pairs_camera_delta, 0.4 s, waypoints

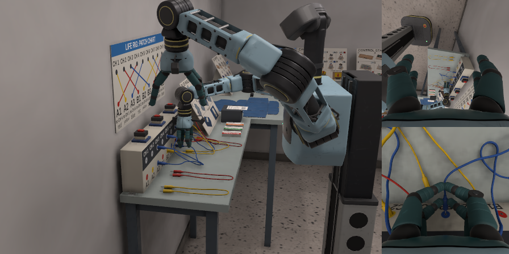R -25 77 1752, 1 96 29, -21 29 -93, 0, tips 19 -7 128, 19 4 128, -19 10 130, -19 -11 130. L -33 -76 1052, 1 88 48, -100 -1 4, 112, tips 19 66 131, 19 -66 131, -19 -66 131, -19 66 131. Base. Camera 638, -1 -96 -29

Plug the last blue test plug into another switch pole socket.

R: position x=-15 y=+0 z=+2 rotation rx=+0.0 ry=+0.0 rz=+0.1 thumb thumb_x=+0 thumb_y=+14 thumb_z=-8 index index_x=+0 index_y=-22 index_z=-14 middle middle_x=+0 middle_y=-28 middle_z=-17 ring ring_x=+0 ring_y=+28 ring_z=-17 | L: position x=+0 y=+0 z=+0
